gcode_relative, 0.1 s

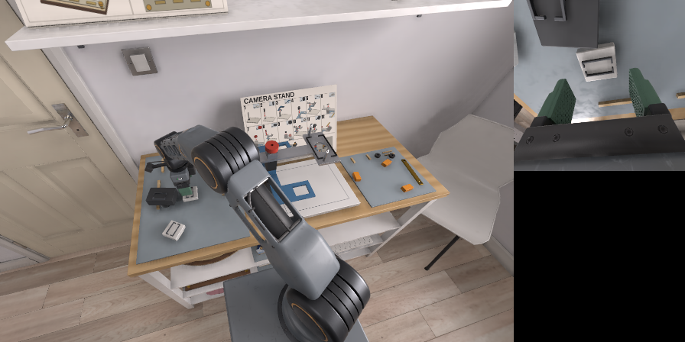R 548 275 90, -1 0 -100, 100 -4 -1, 72. Base. Head -15 50. Camera 14 147 737, 62 -17 -77, -26 -97 0

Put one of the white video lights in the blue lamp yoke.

G91 G1 X0.0 Y0.1 Z-2.7
